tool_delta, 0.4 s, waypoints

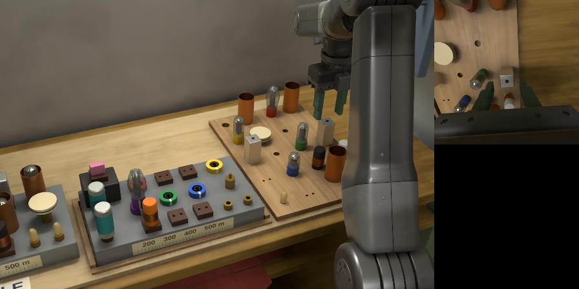R 263 663 1044, 0 100 0, 92 0 38, 46. Base. Camera 1575, 1 59 81, 100 -1 0

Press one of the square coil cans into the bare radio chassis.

R500501525
